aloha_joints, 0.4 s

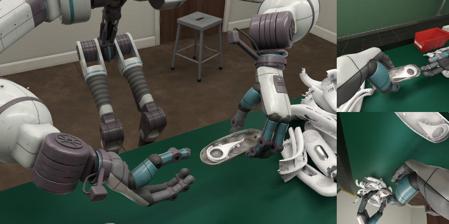R joints -61 132 89 75 146 -63 99, 874 -147 162, 1 99 10, 1 10 -99, 52, tips 22 22 153, 30 94 155, 6 94 155. L joints 128 36 -88 92 75 -58 68, 877 9 179, -9 -40 -91, -100 3 9, 47, tips 22 -23 153, 30 -93 155, 6 -89 155. Torso joints 289. Camera 1298 -396 655, -73 37 -58, 45 90 1
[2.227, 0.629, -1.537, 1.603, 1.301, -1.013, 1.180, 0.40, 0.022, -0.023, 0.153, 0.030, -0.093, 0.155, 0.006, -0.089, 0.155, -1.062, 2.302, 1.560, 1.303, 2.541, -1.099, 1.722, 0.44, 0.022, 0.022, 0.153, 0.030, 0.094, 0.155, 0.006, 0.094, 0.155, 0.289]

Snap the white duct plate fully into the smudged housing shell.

[2.204, 0.601, -1.601, 1.628, 1.188, -1.012, 1.244, 0.27, 0.022, -0.027, 0.153, 0.030, -0.090, 0.154, 0.006, -0.088, 0.154, -1.022, 2.271, 1.563, 1.317, 2.547, -1.134, 1.745, 0.64, 0.021, 0.010, 0.153, 0.030, 0.106, 0.155, 0.006, 0.106, 0.155, 0.287]
